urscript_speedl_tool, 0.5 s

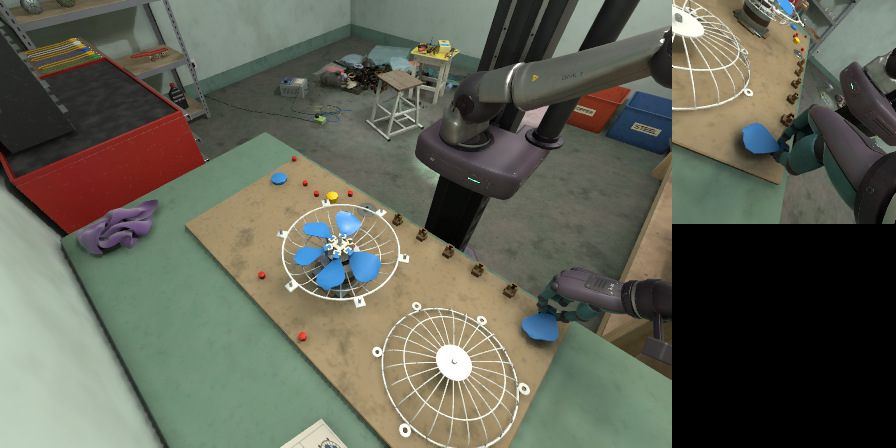R 405 582 263, -5 100 6, -67 -8 74, 2, tips 15 33 124, 17 56 125, 7 45 63, -10 42 57, -22 41 51. Base. Camera 626, -2 76 65, 100 3 0

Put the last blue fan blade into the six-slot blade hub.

speedl(in_tool([-0.004, 0.004, -0.001, 0.45, -0.02, 0.00]), a=5)
rq_move(255)
set_thumb([0.000, 0.000, 0.000])
set_index([0.000, 0.000, 0.000])
set_middle([0.000, 0.002, -0.002])
set_ring([0.000, 0.002, -0.002])
set_little([0.000, 0.000, 0.000])
set_base([0.000, 0.000, 0.000])
